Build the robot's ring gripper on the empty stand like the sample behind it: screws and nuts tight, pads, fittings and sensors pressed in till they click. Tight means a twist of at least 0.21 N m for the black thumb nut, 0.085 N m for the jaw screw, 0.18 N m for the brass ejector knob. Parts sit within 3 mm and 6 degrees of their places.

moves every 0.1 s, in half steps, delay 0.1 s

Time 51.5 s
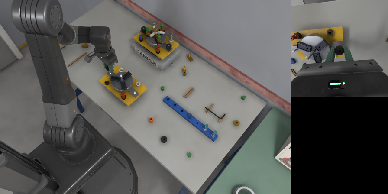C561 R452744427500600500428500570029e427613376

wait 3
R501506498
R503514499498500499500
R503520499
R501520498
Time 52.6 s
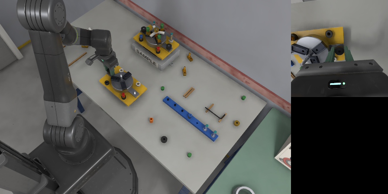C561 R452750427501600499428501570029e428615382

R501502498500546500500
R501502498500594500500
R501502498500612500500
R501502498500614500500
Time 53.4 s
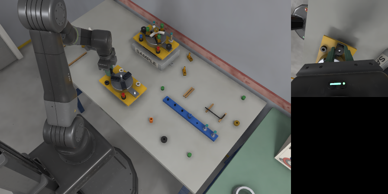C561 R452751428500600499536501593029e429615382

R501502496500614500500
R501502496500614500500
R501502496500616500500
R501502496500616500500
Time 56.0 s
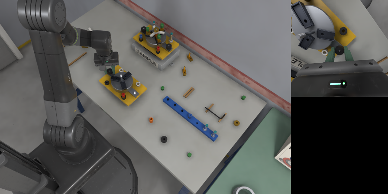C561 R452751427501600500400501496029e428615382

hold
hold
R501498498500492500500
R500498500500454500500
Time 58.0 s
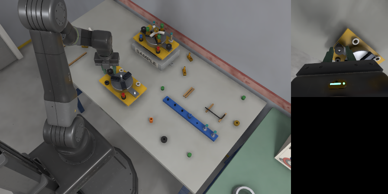C561 R453751427500600500600500506039e429615382

R499500497500388500500
R501498498500388500500
R501498498500388500500
R501498498500388500500
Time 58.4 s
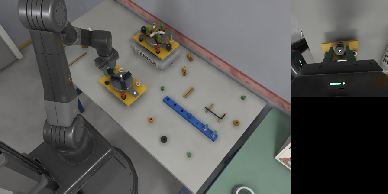C561 R453751427500600500562501578039e429615382

R501500498500386500500
R500500500500386500500
R500500500500388500500
R499498497500388500500
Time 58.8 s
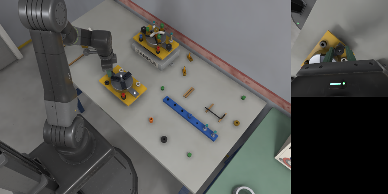C561 R453751428500600499483501599039e429615382

R499498497500388500500
R501498498500388500500
R501500498500394500461
R501500498502434501500
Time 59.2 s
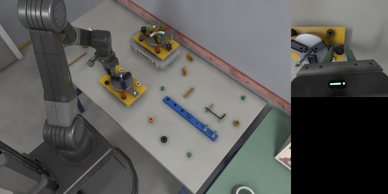C561 R453751427501600499416501554039e428615382

R501498498502476501500
R501498498
hold
hold
R501498498500508500500
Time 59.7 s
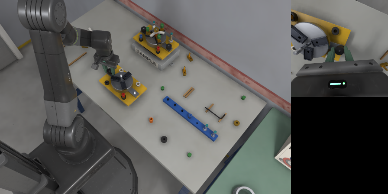C561 R452751427501600500407501536029e428615382

R501498498500546500500
R501498498500588500500
R501498498500608500500
R501498498500612500500
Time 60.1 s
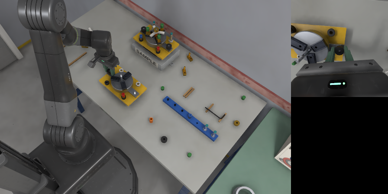C561 R452751427501600500424501565029e428615382

R501498498500614500500
R501498498500614500500
R501498498500612500500
R501498498500612500500
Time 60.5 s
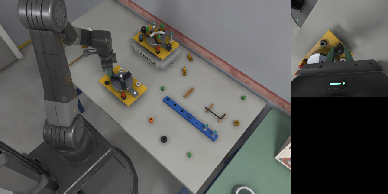C561 R452751428500600499497501600029e428615382

R501498498500614500500
R501498496500614500500
R501498496500612500500
R501498496500612500500
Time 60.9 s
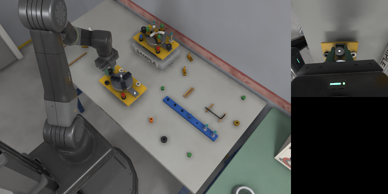C561 R452751428500600500573501569029e429615382

R501498498500614500500
R501498498500614500500
R501498498500612500500
R501498498500612500500
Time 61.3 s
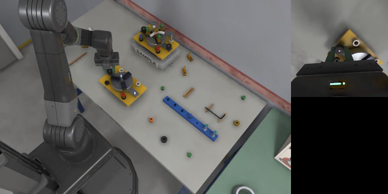C561 R452751428499600500600501492029e429615382

R501498498500612500500
R501496498500612500500
R501496498500614500500
R501496498500614500500
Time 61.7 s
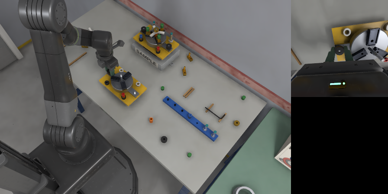C561 R452751428499600500561501421029e429615382

R501496498500612500500
R501496498500612500500
R501496498500614500500
R501496498500614500500
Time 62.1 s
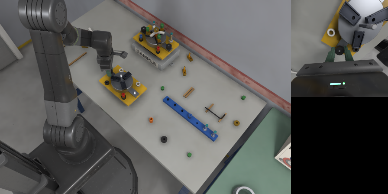C561 R453751428500600501482501402029e429615382

R501496498500612500500
R501496498500612500500
R501496498500612500500
R501496498500606500500
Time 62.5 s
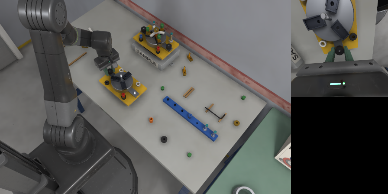C561 R453751428500600501415501448029e428615382

R501496498500568500500
hold
hold
hold
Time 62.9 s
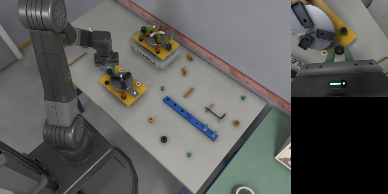C561 R452751427501600500400501495029e428615382

R501496498500500500510
hold
hold
hold
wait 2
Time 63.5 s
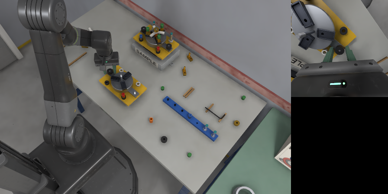C561 R453751428501600500400501496039e428615382

R499500497500476500500
R499500497500430500500
R501498498500398500500
R501498498500388500500
